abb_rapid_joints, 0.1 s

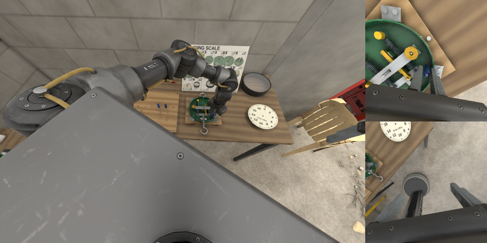R joints -32 146 36 127 -53 28 170, 422 -301 408, 0 0 -100, 0 -100 0, 110. L joints 75 6 -110 66 -65 -5 -48, 547 94 38, 0 0 -100, -32 -95 0, 18. Torso joints 897. Base. Head 34 63. Camera 102 35 724, 37 26 -89, 56 -83 0
T_ROB_R: MoveAbsJ [-31.8,145.5,36.3,127.4,-52.5,28.1,170.0], vmax, fine, tool0;
T_ROB_R: g_MoveTo 110.0;
T_ROB_L: MoveAbsJ [74.9,6.2,-109.6,66.1,-64.6,-5.4,-47.7], vmax, fine, tool0;
T_ROB_L: g_MoveTo 17.7;
Set_torso [896.7];
Set_base [0.0,0.0,0.0];
Set_head [34.3,63.1];

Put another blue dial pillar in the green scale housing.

T_ROB_L: MoveAbsJ [75.5,6.5,-109.3,67.0,-65.2,-5.4,-47.1], vmax, fine, tool0;
Set_base [-0.1,0.0,0.0];
Set_head [34.3,63.0];
